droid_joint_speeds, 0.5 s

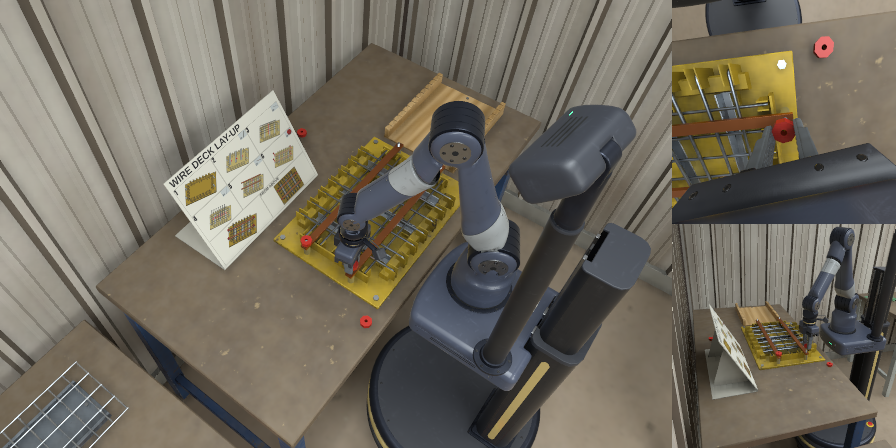R joints -27 27 115 0 38 -164, 349 147 937, 0 0 -100, -18 98 0, 29. Torso joints 551. Base. Camera -95 801 2220, 35 -46 -81, -80 -61 0

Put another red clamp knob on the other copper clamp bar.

[-0.01, 0.04, 0.00, 0.01, -0.05, -0.01, 1.00, 0.000, 0.000, 0.000, 0.000]
